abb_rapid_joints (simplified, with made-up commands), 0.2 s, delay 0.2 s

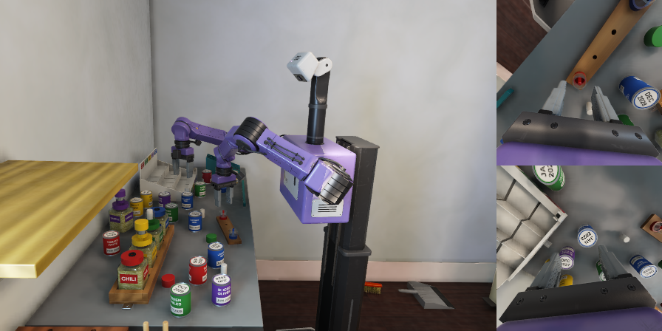R joints 77 59 119 91 32 137 109, 534 -351 162, -1 0 -100, -75 66 1, 70. L joints 122 -19 64 81 -29 -75 46, 361 -177 88, 0 0 -100, 84 54 0, 49. Torso joints 725. Base. Camera 476 1222 627, -15 -95 -26, -99 14 4
T_ROB_R: MoveAbsJ [76.7,59.0,118.7,90.7,31.5,137.0,108.6], v10, fine, tool0;
T_ROB_R: g_MoveTo 70.2;
T_ROB_L: MoveAbsJ [121.7,-19.2,63.7,80.9,-29.1,-74.7,46.3], v10, fine, tool0;
T_ROB_L: g_MoveTo 49.0;
Set_torso [725.2];
Set_base [0.0,0.0,0.0];

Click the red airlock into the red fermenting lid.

T_ROB_R: MoveAbsJ [76.8,58.8,118.5,90.5,31.3,137.2,108.5], v10, fine, tool0;
T_ROB_L: MoveAbsJ [117.3,-19.8,62.5,80.5,-33.9,-72.8,47.0], v100, fine, tool0;
